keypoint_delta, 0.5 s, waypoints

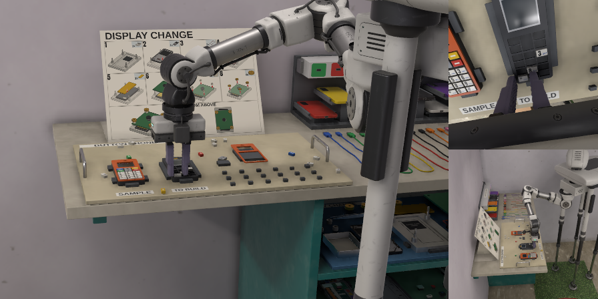R -84 596 1548, 0 100 0, 96 0 27, 21. Base. Camera 633, 1 33 94, 100 -3 0

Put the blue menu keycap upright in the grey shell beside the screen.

R519481513499500503500500498 B500500500
